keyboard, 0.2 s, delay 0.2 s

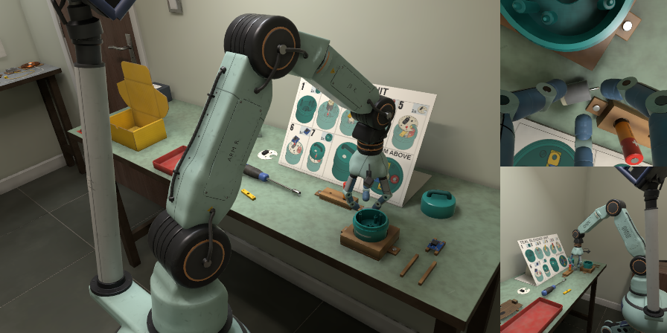R 230 639 883, -2 100 0, -72 -2 69, 37, tips 0 -27 147, 23 13 147, -23 13 147. Base. Camera 687, -5 50 87, 99 10 0

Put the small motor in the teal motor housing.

> d6 w1 q8
